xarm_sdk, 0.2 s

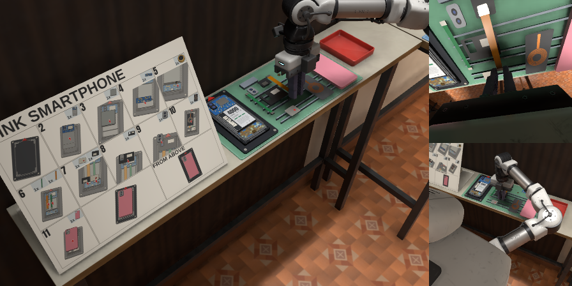R 676 111 40, -14 -1 -99, 10 -100 -1, 13. Base. Camera 95 782 783, 55 -40 -74, -58 -81 1
arm.set_servo_cartesian([675.6, 111.2, 40.4, -179.5, 8.1, 5.6])
arm.set_gripper_position(100)
base.move(0.0, 0.0, 0.0)

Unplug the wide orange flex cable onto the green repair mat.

arm.set_servo_cartesian([679.1, 85.3, 32.6, -179.7, 8.2, 5.6])
arm.set_gripper_position(63)
